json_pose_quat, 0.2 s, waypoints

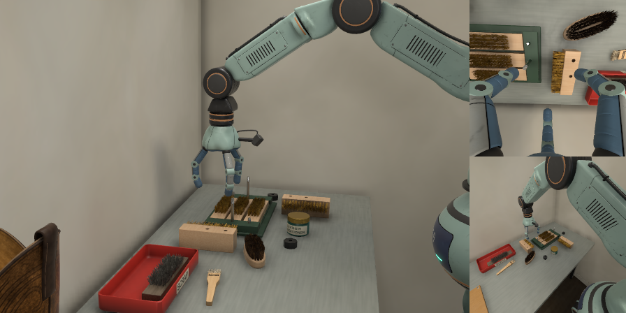R 612 -67 147, 0 0 -100, 51 86 0, 98, tips 0 -60 147, 48 28 147, -48 28 147. Base. Camera 357 1185 529, 17 -96 -24, -98 -18 1
{"arm": {"position": [0.612, -0.067, 0.147], "rotation": [0.000, 0.263, 0.965, -0.002], "gripper": 0.098, "thumb": [0.000, -0.060, 0.147], "index": [0.048, 0.028, 0.147], "middle": [-0.048, 0.028, 0.147]}, "base": [0.000, 0.000, 0.000]}

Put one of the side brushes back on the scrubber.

{"arm": {"position": [0.626, -0.027, 0.122], "rotation": [-0.001, 0.142, 0.990, 0.002], "gripper": 0.112, "thumb": [0.000, -0.064, 0.146], "index": [0.055, 0.032, 0.146], "middle": [-0.056, 0.032, 0.146]}}
